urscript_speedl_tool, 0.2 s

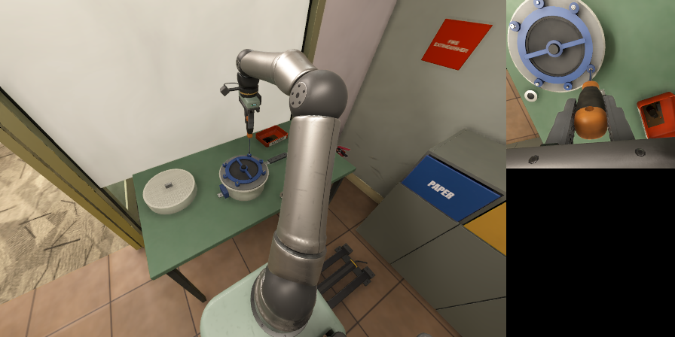R -16 427 657, 0 100 0, -34 0 94, 31. Base. Camera 724, 0 73 68, 100 0 0

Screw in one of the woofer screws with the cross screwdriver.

speedl(in_tool([0.005, -0.003, 0.001, 0.01, 0.00, 2.24]), a=5)
rq_move(205)
set_base([0.000, 0.000, 0.00])
